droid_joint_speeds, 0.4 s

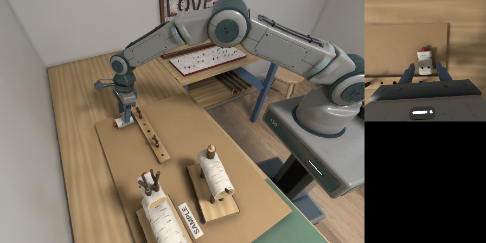R joints 27 64 -5 58 17 50 -53, 692 -324 68, 21 5 -98, 24 -97 0, 56. Torso joints 537. Camera 656 283 619, -23 -65 -72, -94 33 1

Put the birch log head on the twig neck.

[0.00, 0.11, 0.01, -0.05, 0.00, -0.07, -0.01, 0.49, 0.000]
